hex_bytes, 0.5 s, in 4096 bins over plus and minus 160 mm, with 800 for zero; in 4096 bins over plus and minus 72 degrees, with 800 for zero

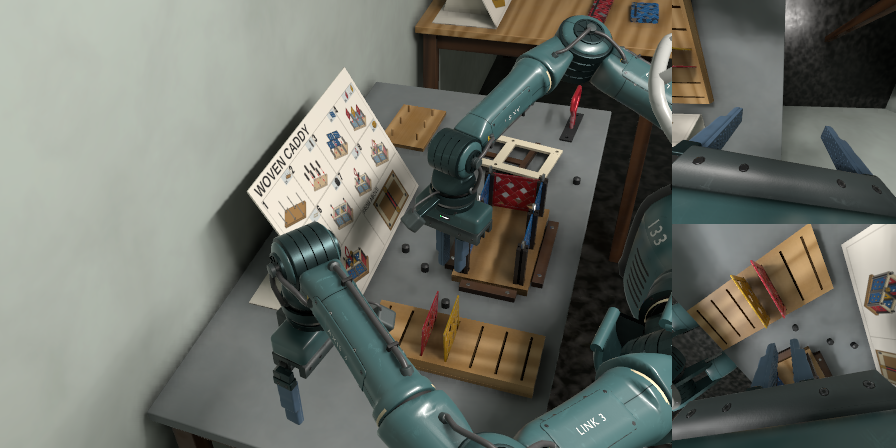R 126 814 882, 1 100 1, -79 0 62, 19. L -73 739 594, 0 100 0, -55 0 -84, 110. Base. Camera 954, -5 63 77, 100 8 0

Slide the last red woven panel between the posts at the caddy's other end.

B1780A8B07FB804671D46800800800800800800000800800800
